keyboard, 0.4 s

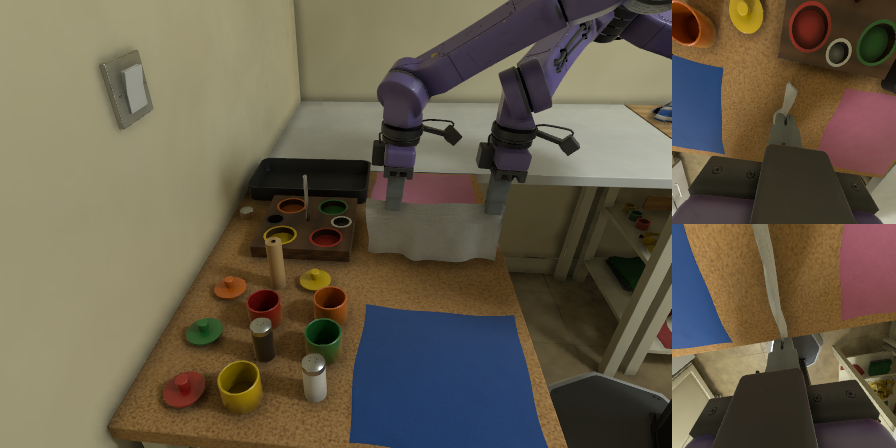R 273 403 663, -5 100 1, 12 0 99, 2. L 96 403 685, -5 100 1, 12 0 99, 2. Base. Camera 532, -1 55 84, 100 3 0

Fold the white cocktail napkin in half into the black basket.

R> a21 r33 w28 i1 q3 j4 L> a21 r33 w19 i1 q3 j4
